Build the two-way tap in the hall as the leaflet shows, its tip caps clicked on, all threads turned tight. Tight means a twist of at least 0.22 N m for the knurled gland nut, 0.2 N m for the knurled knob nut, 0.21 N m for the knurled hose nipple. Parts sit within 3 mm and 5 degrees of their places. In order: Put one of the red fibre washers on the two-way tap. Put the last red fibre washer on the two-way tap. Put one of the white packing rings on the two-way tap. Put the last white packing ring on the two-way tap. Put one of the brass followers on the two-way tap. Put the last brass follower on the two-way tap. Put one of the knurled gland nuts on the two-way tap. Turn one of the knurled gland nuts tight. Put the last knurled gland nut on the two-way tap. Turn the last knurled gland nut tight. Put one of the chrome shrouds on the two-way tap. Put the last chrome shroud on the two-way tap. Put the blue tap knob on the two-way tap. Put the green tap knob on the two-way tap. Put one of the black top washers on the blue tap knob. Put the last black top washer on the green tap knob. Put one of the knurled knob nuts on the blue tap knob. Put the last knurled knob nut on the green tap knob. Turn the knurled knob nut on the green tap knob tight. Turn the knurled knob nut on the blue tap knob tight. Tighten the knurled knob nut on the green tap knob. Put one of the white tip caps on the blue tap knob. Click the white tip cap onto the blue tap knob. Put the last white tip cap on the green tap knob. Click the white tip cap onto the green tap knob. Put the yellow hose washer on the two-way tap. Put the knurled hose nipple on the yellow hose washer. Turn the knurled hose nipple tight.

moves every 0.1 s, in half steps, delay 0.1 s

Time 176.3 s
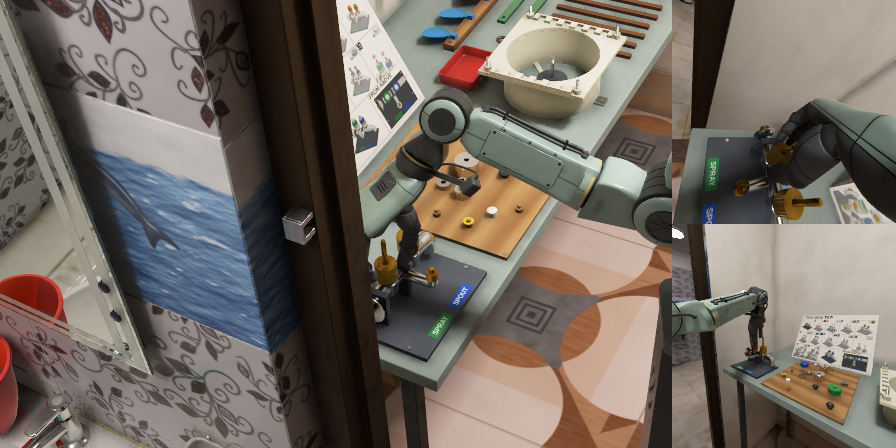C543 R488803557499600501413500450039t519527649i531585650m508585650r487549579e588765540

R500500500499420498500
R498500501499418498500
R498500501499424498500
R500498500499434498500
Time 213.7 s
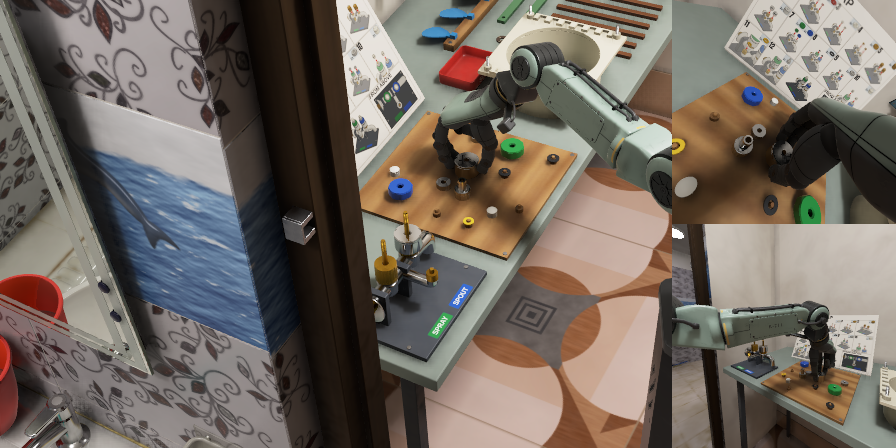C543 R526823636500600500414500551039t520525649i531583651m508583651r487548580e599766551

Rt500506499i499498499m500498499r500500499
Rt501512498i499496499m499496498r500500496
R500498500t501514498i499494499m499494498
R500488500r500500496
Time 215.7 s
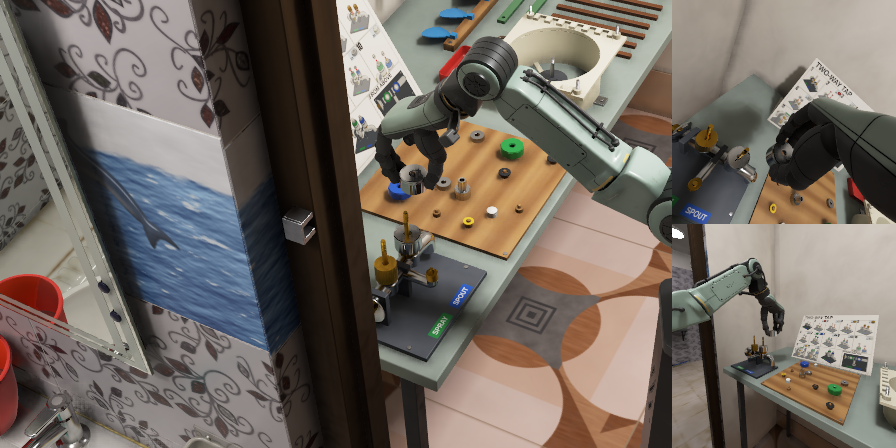C543 R498782578500600501415499553036t519527648i531582650m508582650r487552567e594767535

R454496407
R462514421
R472532439
R485538466498500501500
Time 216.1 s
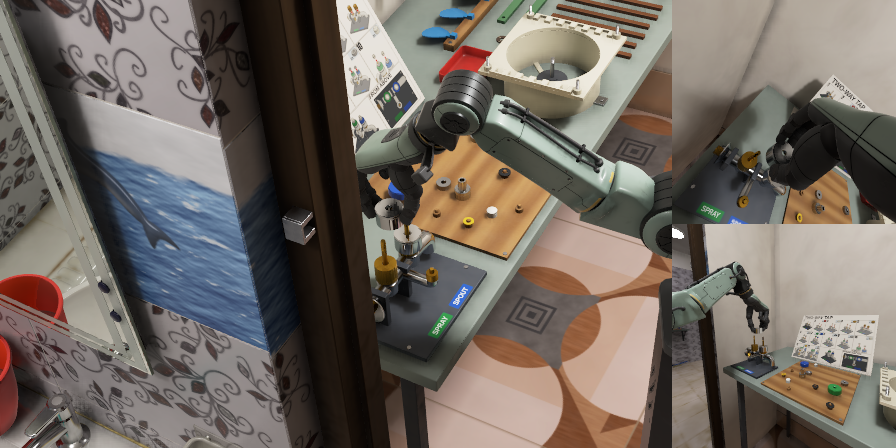C543 R489783559501600501415500553036t519527648i531582650m508582650r487552567e591767531

R494536489
R500522500
hold
R500500500
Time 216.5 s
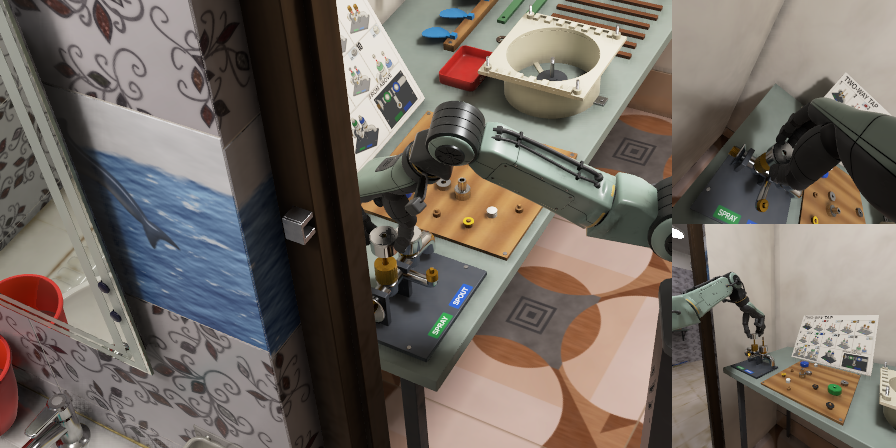C543 R488789556500600500415500553036t519527648i531582650m508582650r487552567e593767531

hold
hold
R498502501
R498506501
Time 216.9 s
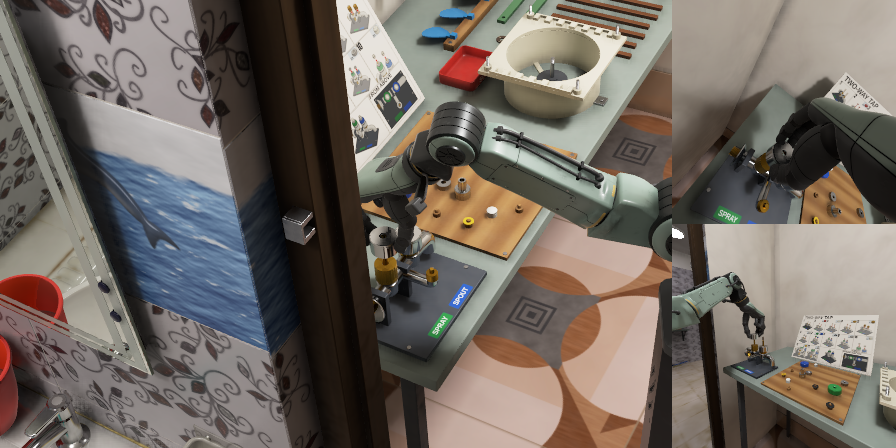C543 R488789556500600500415500553036t519527648i531582650m508582650r487552567e593767531

R498506501
R500506500
R500508500
R500508500
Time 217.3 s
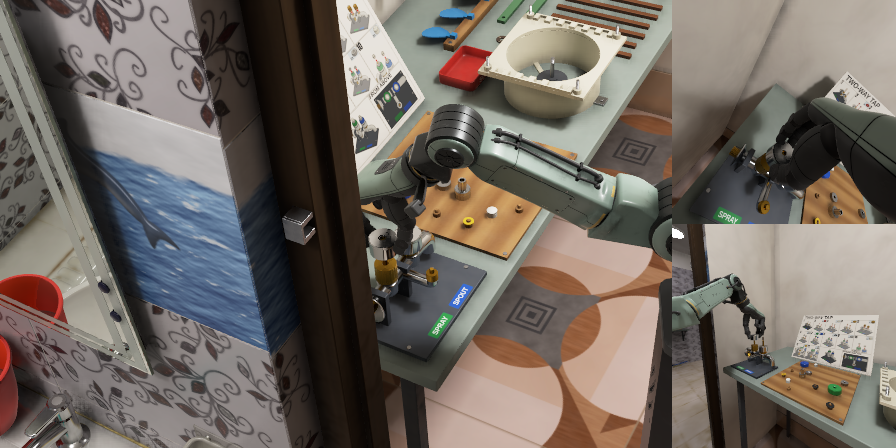C543 R488791556500600500415500553036t519527648i531582650m508582650r487552567e593767531

hold
hold
hold
R502516499
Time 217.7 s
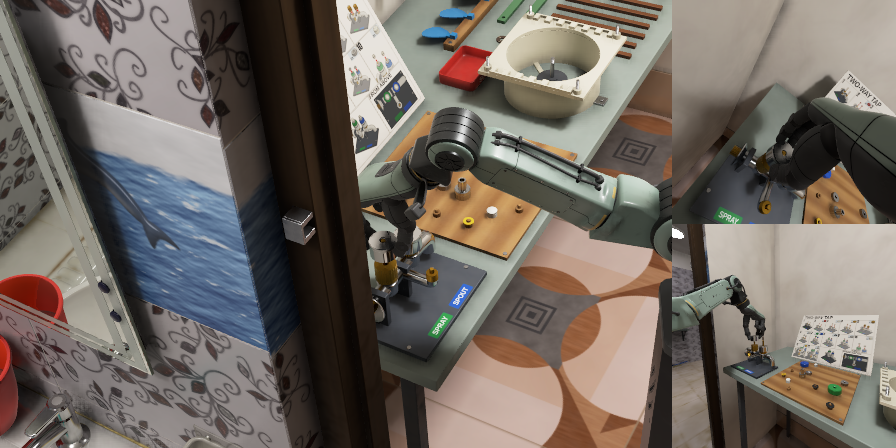C543 R487792556500600500415500553036t519527648i531582650m508582650r487552567e594768531

R502532499
R502532499
R500520500
R500510500
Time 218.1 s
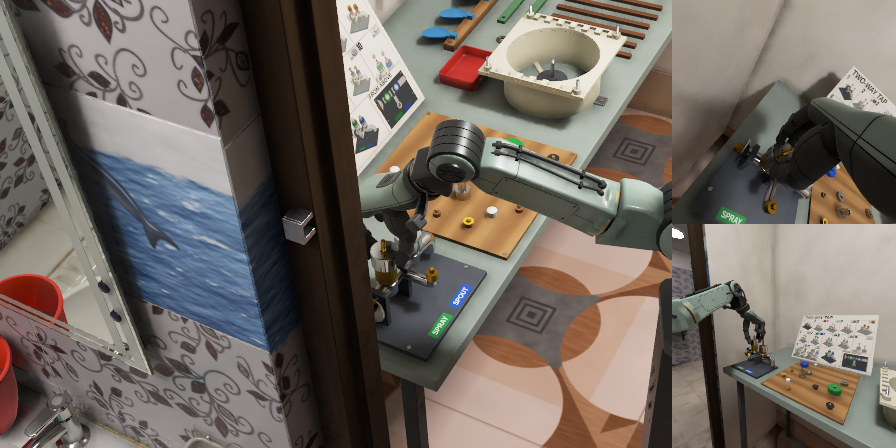C543 R488797556500600500415500553036t519527648i531582650m508582650r487552567e596768530

hold
hold
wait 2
R501510502
R501522502
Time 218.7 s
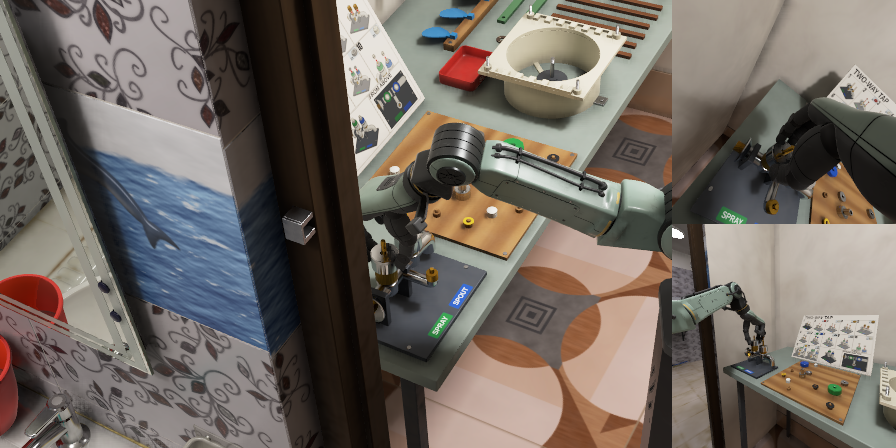C543 R488798556500600500415500553036t519527648i531582650m508582650r487552567e596768530

R500522500
R500516500
hold
hold
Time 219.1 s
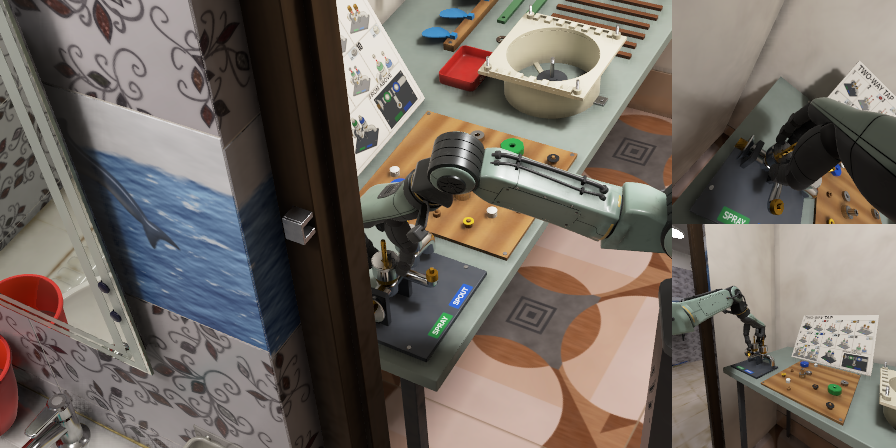C543 R488803556500600500415500553036t519527648i531582650m508582650r487552567e597768530

R500500500
hold
Rt500510499i499494499m500495499
Rt500503500i500498500m500498500
Rt500499500i500501500m500501500
hold
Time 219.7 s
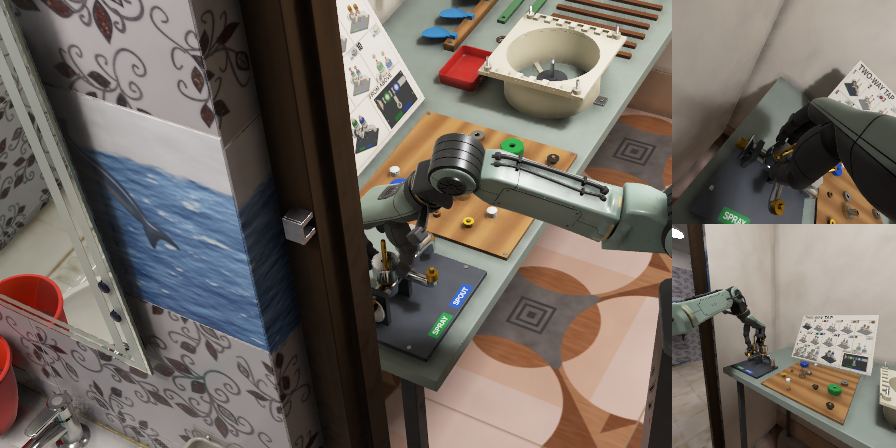C543 R488803556500600500415500553037t519526649i531582650m508582650r487552567e597768530

Ri500501500
Rt500499500i500501500m500501500
Rt500497500i500503500m500503500
Rt500493500i500508500m500508500r500498503
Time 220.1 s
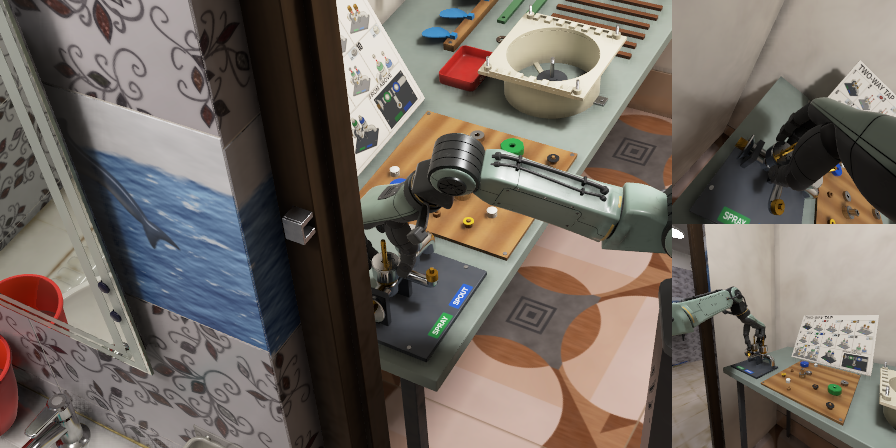C543 R488803556500600500415500553042t519524648i531584650m508585650r487552567e597768530

Rt500495500r500497507
Rt500498500r500497508
Rt500501500r500499507
Rr500500505
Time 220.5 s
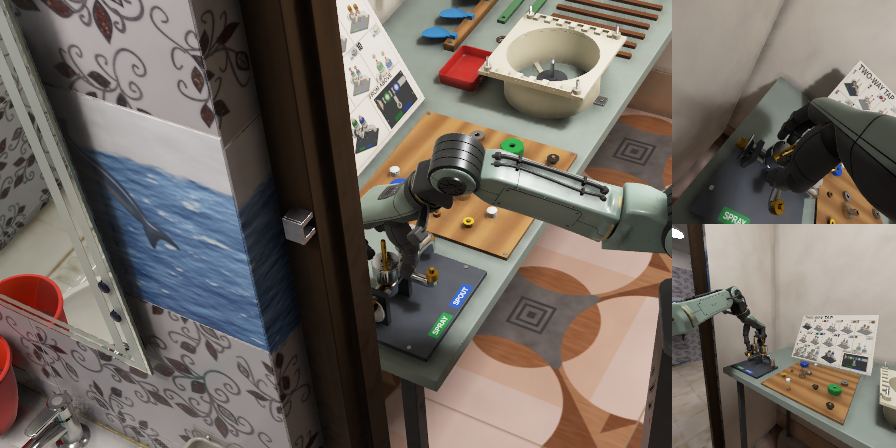C543 R488803556500600500415500553053t519519648i531591650m508592650r487549576e597768530

R500496500
R500480500r500500502
R501460502
R501440502
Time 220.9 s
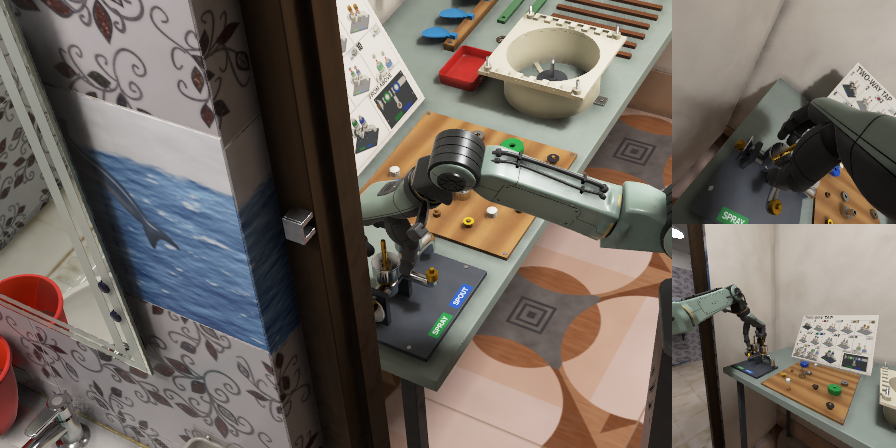C543 R488800556500600500415500553053t519520648i531591650m508592650r487549579e597768530

R502426509
R505430536
R507448567
R511476589
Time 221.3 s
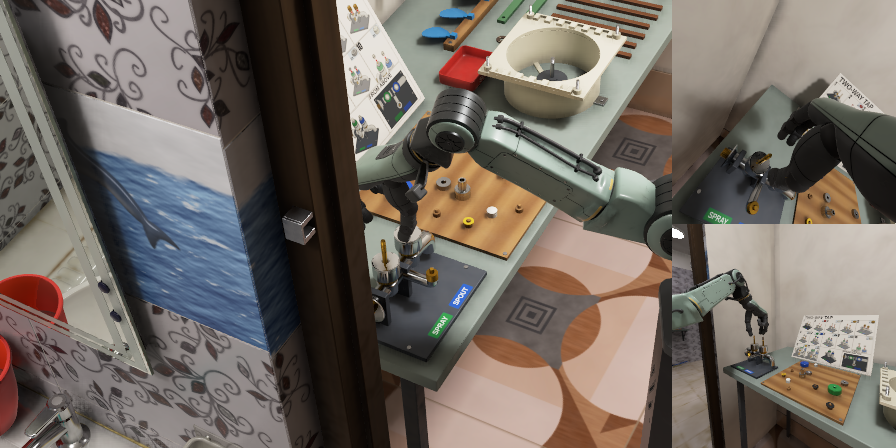C543 R488785562499600500415499553053t519520648i531591650m508592650r487549579e592767532

R511502599
R512522600
R512534598
R511540596
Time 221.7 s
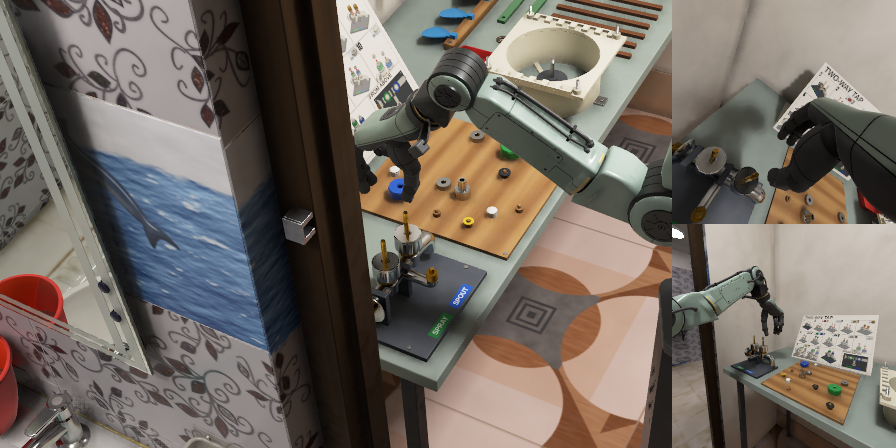C543 R491786584500600499415500553053t519520648i531591650m508592650r487549579e589766538

R512546593
R511552592
R509552590
R510552587
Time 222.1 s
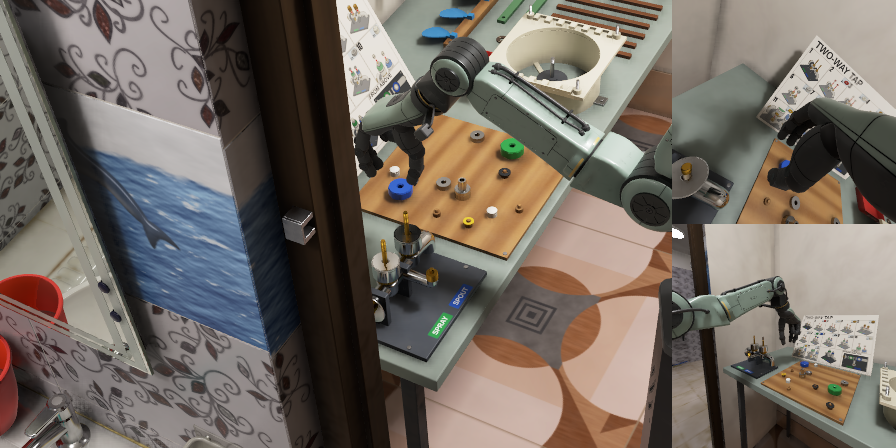C543 R493798607500600499415501553053t519520648i531591650m508592650r487549579e588764547

R511556582
R508558564
R506558542
R504550522
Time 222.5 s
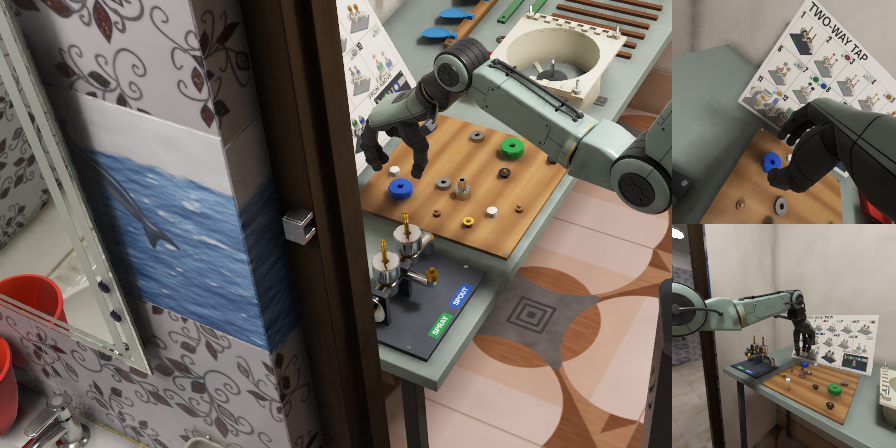C543 R495810621500600499415501553053t519520648i531591650m508592650r487549579e587763552

R500540507
R499522498
hold
hold
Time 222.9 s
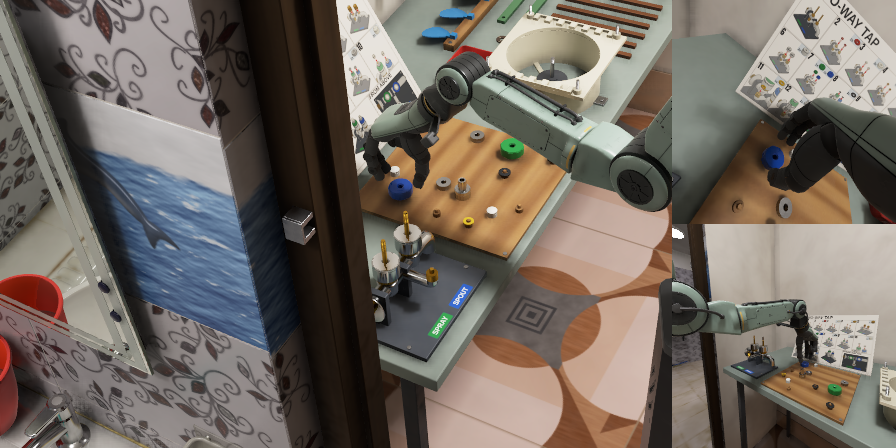C543 R496816623500600500415500553053t519520648i531591650m508592650r487549579e587762553

R500500500500498500500
hold
hold
R499512498t500501500i500499499m500499499
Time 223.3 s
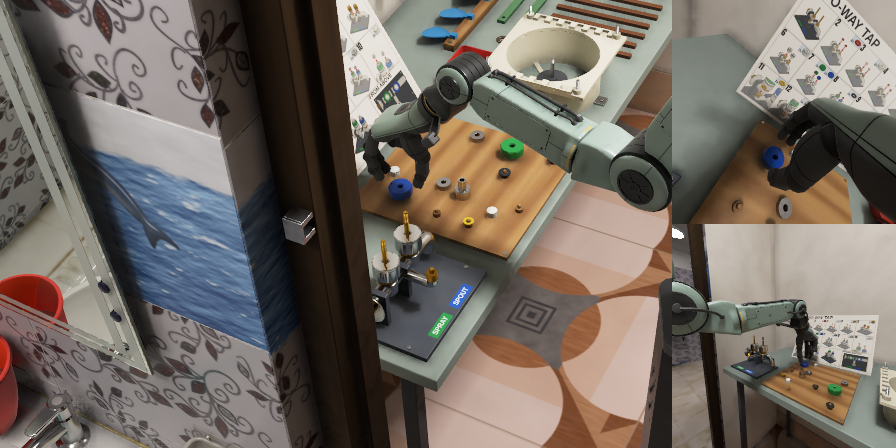C543 R495816623500600500415500553053t519520648i531591650m508592650r487549579e587762553

R499524498
R500528500m500499500
R500524500
R500518500
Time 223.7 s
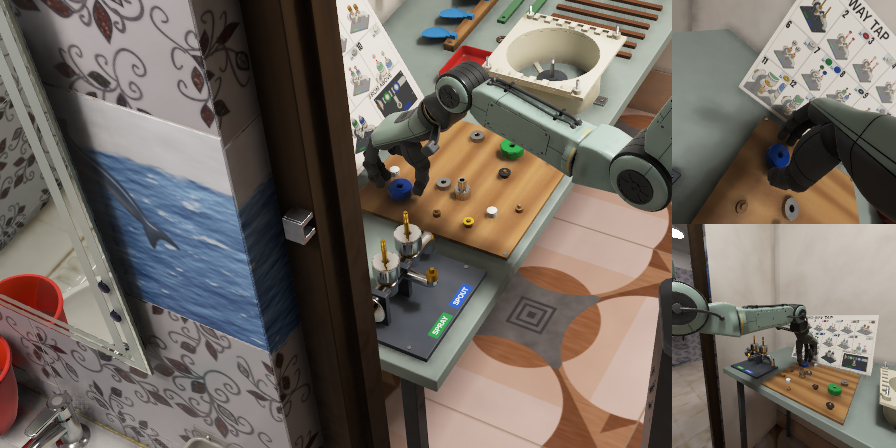C543 R495822623500600500415500553051t519521648i531590649m508591650r487549579e586762553

R500512500
hold
hold
R500500500
hold
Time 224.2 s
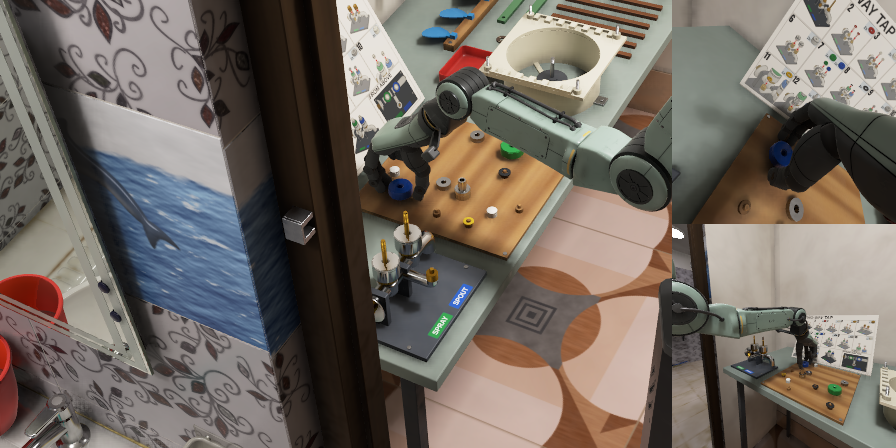C543 R495824623500600500415500553051t519521648i531590649m508591650r487549579e586762553

Rt500501500m500498500
Rt500505500i500496500m500495500
R503500500m500495500
Rt500504500m500495500
Rt500504500i500497501m500495500
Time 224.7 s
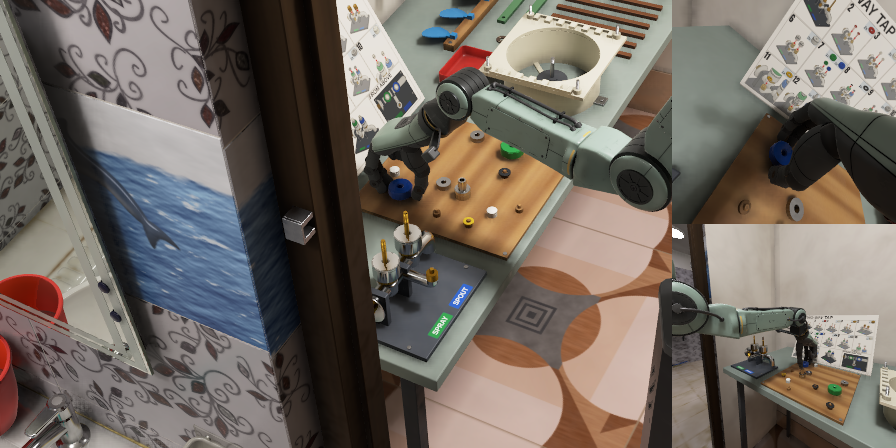C543 R495824623500600500415500553043t519525649i531587649m508586650r487549579e587762553

Ri500497501m500495500
Rt500504500i500496500m500495500
Rt500499500i500494500m501500500
Ri500494500
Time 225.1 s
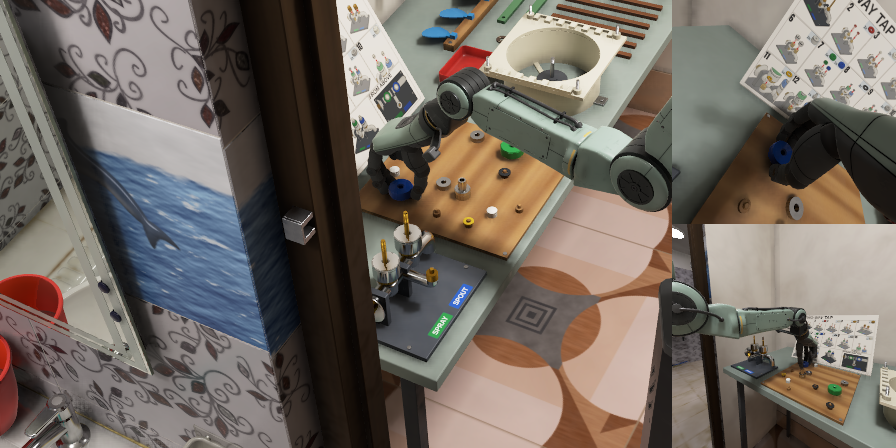C543 R496824623500600500415500553037t520527649i531584650m508582650r487549579e587763553

Rt500503499i500499499m500497499
R500498500t501510499i499499499m499495499r500500498
R500490500t501511498r500500496
R499476498i499497499
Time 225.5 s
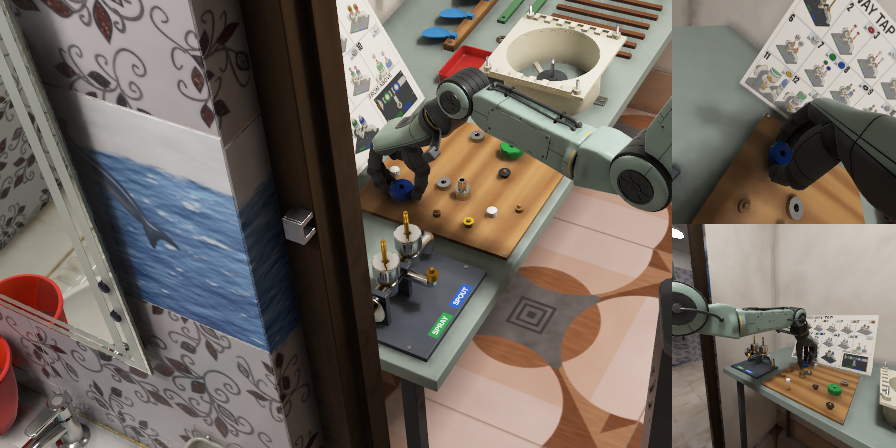C543 R496823623500600500415500553036t520527649i531582650m508581650r487549578e587763553

R501454492t500509498i500496499m500495498r500500497
R501436482i500495499m500494498r500500497
R501430457t500510498r500500497
R501430434t500511498i499495499m500494498r500501497
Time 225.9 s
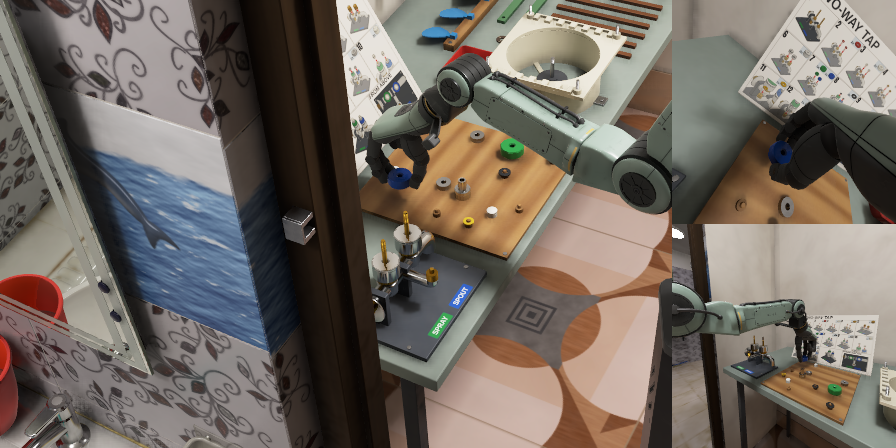C543 R496812620500600500415500553035t520528648i531582650m508581650r487549574e588764550

R503436420t501513498i499494499m500493498r500501497
R504438415r500501497
R503440413r500501497
R503442413
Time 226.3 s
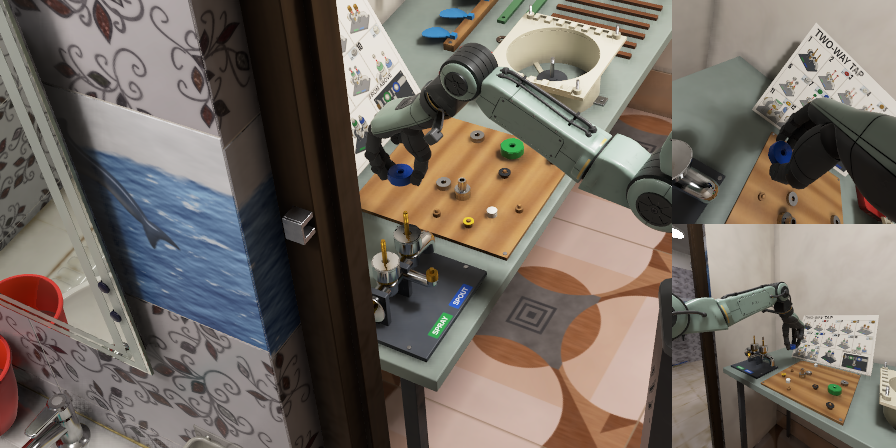C543 R496799605499600501415499553034t520528649i531582650m508581650r487550570e592766544

R502442412499502498500r500501498
R502446412
R501454410
R501466414
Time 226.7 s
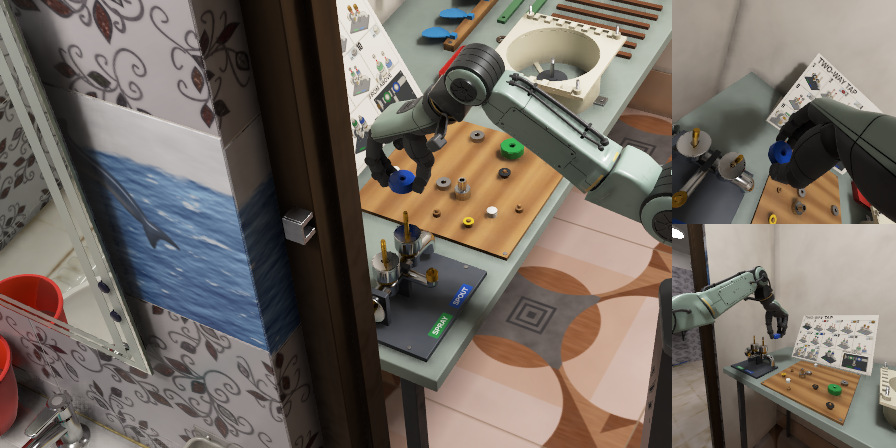C543 R497785583500600501416499554034t520528649i531582650m508581650r487551567e594767536

R502492439
R502514466
R501516484
hold
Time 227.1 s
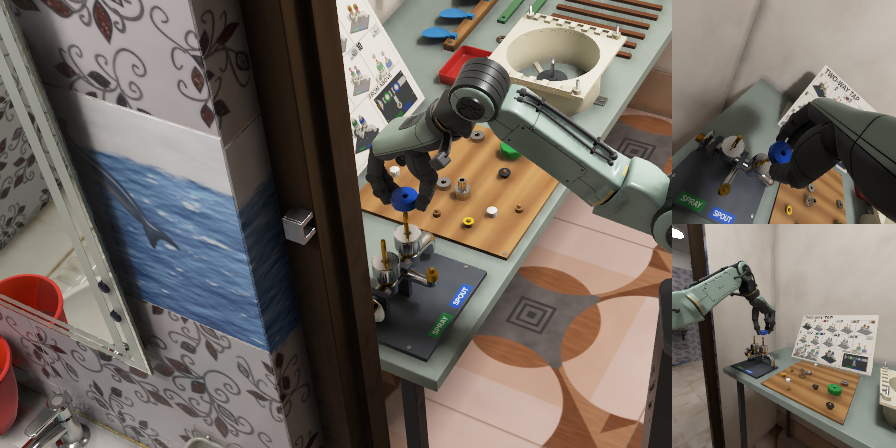C543 R497784572500600501416500554034t520528649i531582650m508581650r487551567e596768534

hold
hold
R498502501
R497504502
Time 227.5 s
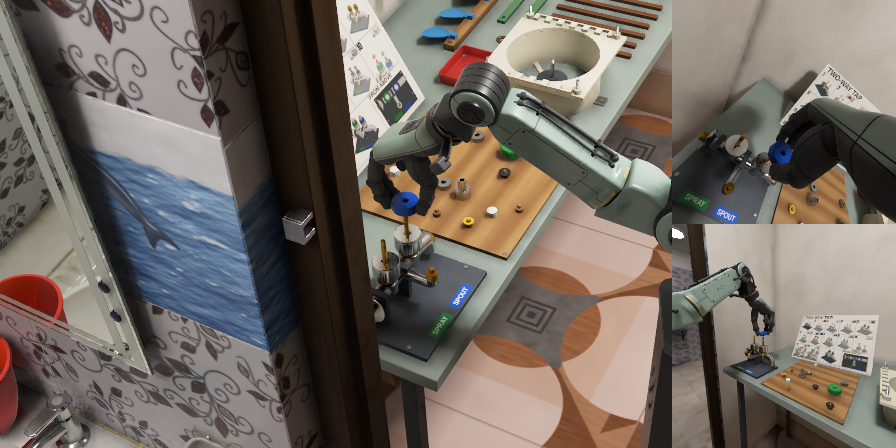C543 R497785571500600500416500554034t520528649i531582650m508581650r487551567e597768533

R497504502
R498506501
R500508500t500512497
R502508499
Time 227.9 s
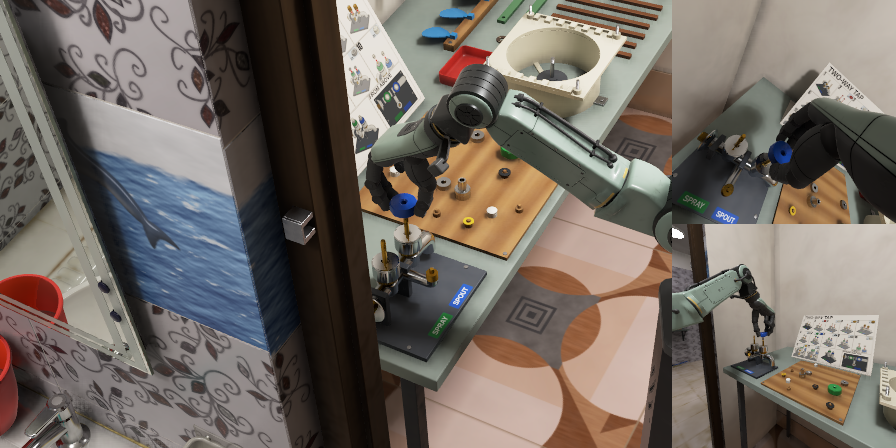C543 R497786571500600500416500554034t520528649i531582650m508581650r487551567e597768533

hold
hold
hold
R500516500
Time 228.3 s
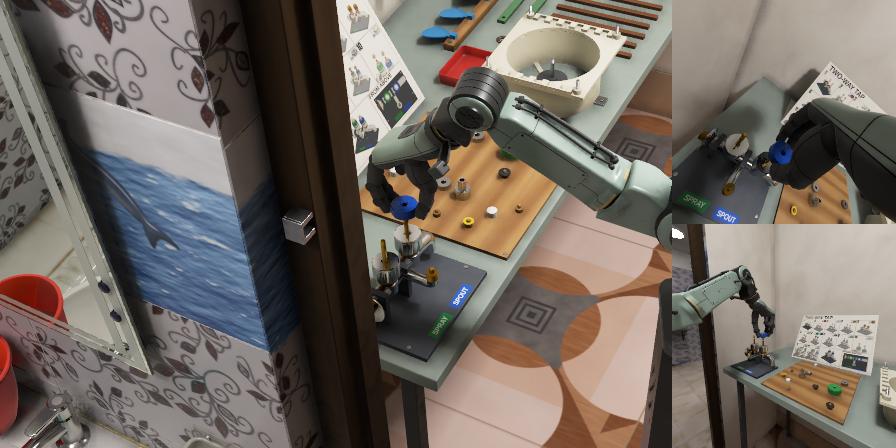C543 R497787571500600500416500554034t519528648i531582650m508581650r487551567e597768533

R502532499
R502538499
R500534500
R500530500
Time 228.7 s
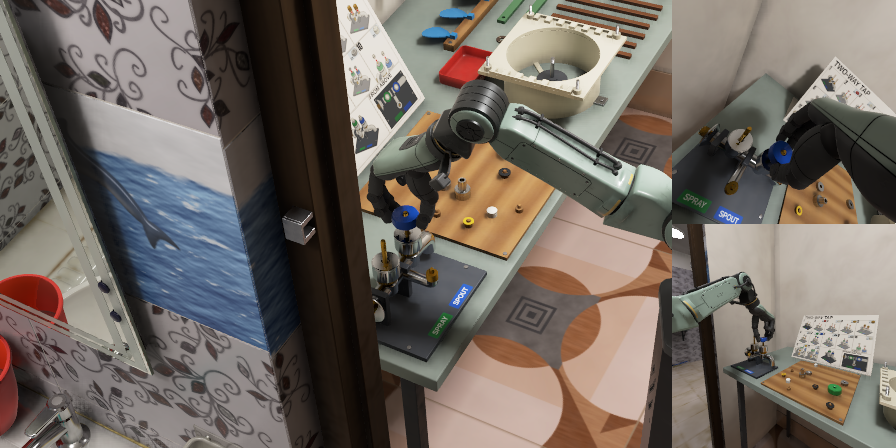C543 R497794571500600500416500554034t519528648i531582650m508580650r487551567e600769532

R500518500
R500508500
hold
hold
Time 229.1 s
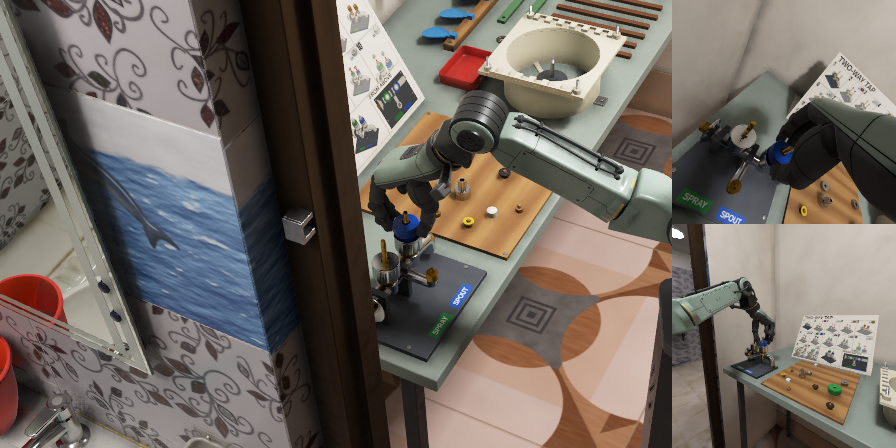C543 R497797571500600500416500554034t519528648i531582650m508581650r487551567e601769532

Rt500509498i499496499m500495498
Rt500503500i500499500m500498500
Rt500499500i500501500m500501500
hold
Ri500501500m500501500
Rt500499500i500501500m500501500
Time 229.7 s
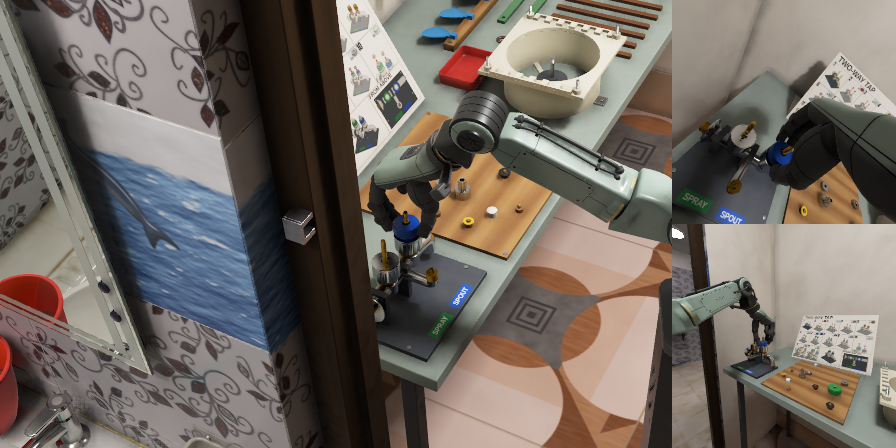C543 R497797571500600500416500554037t519526648i531583650m508582650r487551567e601769532

Rt500497500i500503500m500503500
Rt501493500i500507500m500509500r500499504
Rt501495500r500497507
Rt501498500r500497508
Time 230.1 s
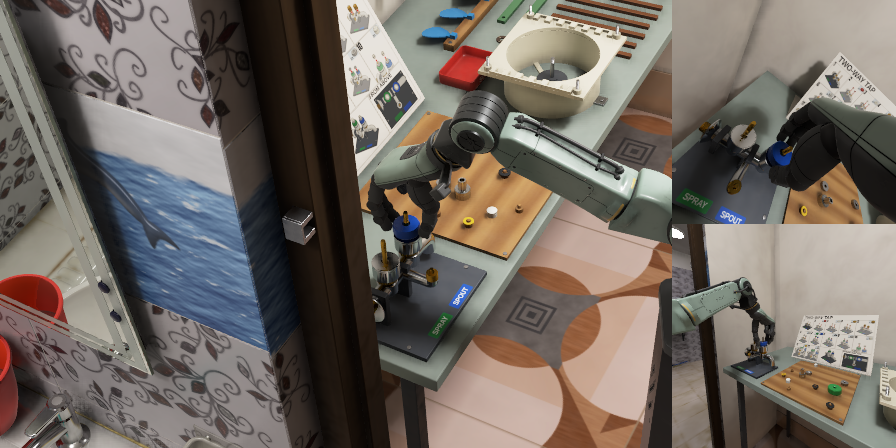C543 R497797571500600500416500554045t519523648i531587650m508586650r487551568e601769532

Rt500501500r500499507
Rr500500505
R500496500
R500480500r500500502
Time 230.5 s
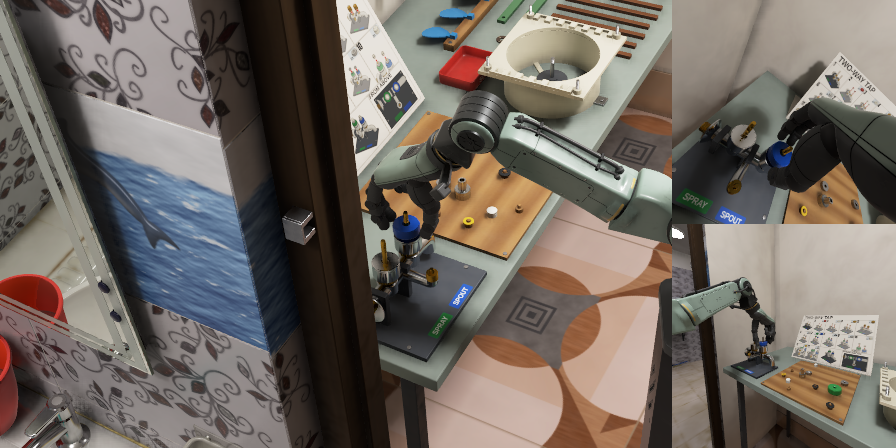C543 R497797571500600500416500554051t519521648i531591650m508591650r487548578e601769532

R501462502
R510442513
R519432529
R536458553
